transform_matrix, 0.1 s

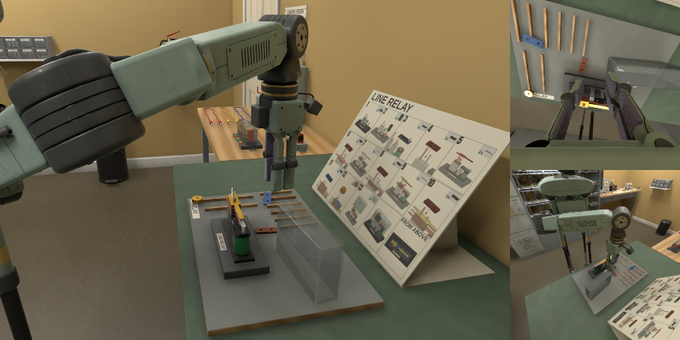R 704 132 1002, 0 0 -100, 47 -88 -1, 36. Base. Camera 696 -510 1266, -5 93 -37, 100 5 1
matrix: 0.882 0.472 -0.005 0.704 0.472 -0.882 0.005 0.132 -0.002 -0.006 -1.000 1.002; gripper: 0.036
base: 0.000 0.000 0.000

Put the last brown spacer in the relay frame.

matrix: 0.979 0.202 -0.003 0.695 0.202 -0.979 0.006 0.148 -0.002 -0.006 -1.000 0.984
